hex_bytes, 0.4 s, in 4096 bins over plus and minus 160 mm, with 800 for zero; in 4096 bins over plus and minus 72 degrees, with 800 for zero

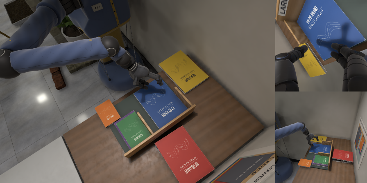R -9 877 462, 50 86 -11, -84 51 18, 76, tips 0 -55 177, 15 42 178, -15 44 178. Base. Camera 992, -9 90 43, 99 10 0

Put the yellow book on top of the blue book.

33175591684E8E596FA0C8008808008007C97FA8007D67FA800800800
